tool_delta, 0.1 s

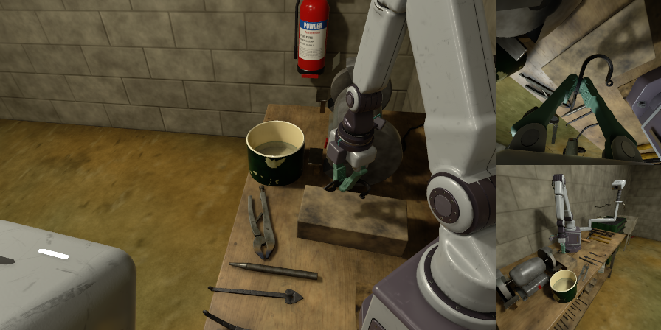R 166 555 536, -3 100 7, 44 8 -90, 4. Camera 698, -4 68 73, 100 6 0

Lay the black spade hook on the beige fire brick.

R509513524499503505496
